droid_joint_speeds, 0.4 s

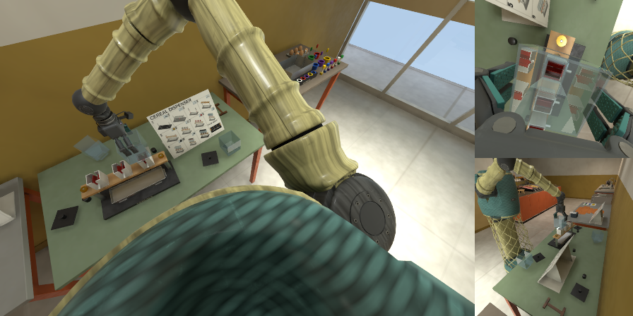R joints 116 4 48 89 -58 -55 -22, 753 115 1062, 1 -1 -100, -100 6 -1, 112. Torso joints 802. Base. Head -34 57. Camera 108 -40 1637, 45 -30 -84, -56 -83 0

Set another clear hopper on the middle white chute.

[0.14, 0.10, 0.01, 0.11, 0.06, -0.05, -0.05, 0.00, 0.000, 0.000, 0.000, 0.000, 0.00, 0.00]
